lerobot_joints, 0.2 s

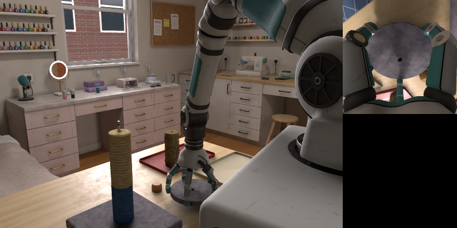R joints 35 56 100 2 25 -37, 476 -275 45, 1 0 -100, 100 2 1, 142, tips 0 -80 147, 75 -24 147, 47 64 147, -46 63 147, -73 -24 147. Torso joints 803. Camera 22 453 519, 58 -78 -25, -80 -60 -1
{"j1.pos": 34.7, "j2.pos": 55.6, "j3.pos": 100.2, "j4.pos": 1.7, "j5.pos": 24.7, "j6.pos": -37.4, "grip.pos": 90, "thumb_x.pos": 0.0, "thumb_y.pos": -80.4, "thumb_z.pos": 147.3, "index_x.pos": 74.6, "index_y.pos": -24.1, "index_z.pos": 146.9, "middle_x.pos": 46.5, "middle_y.pos": 63.6, "middle_z.pos": 146.8, "ring_x.pos": -45.9, "ring_y.pos": 62.8, "ring_z.pos": 147.0, "little_x.pos": -73.1, "little_y.pos": -23.9, "little_z.pos": 146.8, "t1.pos": 803.2}

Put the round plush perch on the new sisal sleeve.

{"j1.pos": 34.7, "j2.pos": 54.5, "j3.pos": 100.3, "j4.pos": 1.4, "j5.pos": 26.3, "j6.pos": -37.0, "grip.pos": 80, "thumb_x.pos": 0.0, "thumb_y.pos": -62.4, "thumb_z.pos": 149.7, "index_x.pos": 48.3, "index_y.pos": -15.5, "index_z.pos": 148.6, "middle_x.pos": 29.7, "middle_y.pos": 40.7, "middle_z.pos": 148.6, "ring_x.pos": -29.2, "ring_y.pos": 40.7, "ring_z.pos": 148.6, "little_x.pos": -46.0, "little_y.pos": -15.0, "little_z.pos": 148.2, "t1.pos": 803.2}
